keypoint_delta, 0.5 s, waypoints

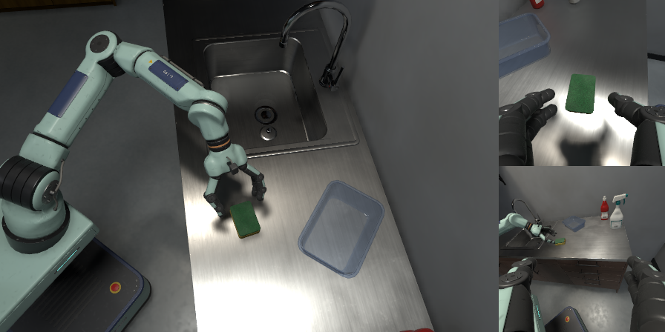R -333 696 -87, 74 54 39, 30 25 -92, 152, tips 0 -92 177, 15 90 178, -15 90 178. L 31 983 382, 31 79 -54, -87 0 -50, 92, tips 0 58 177, 15 -57 178, -15 -57 178. Camera 1973, 5 89 45, 100 -6 0

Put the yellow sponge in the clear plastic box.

R500500500 L514546476508500504492500496t500497499i500506500m500506500
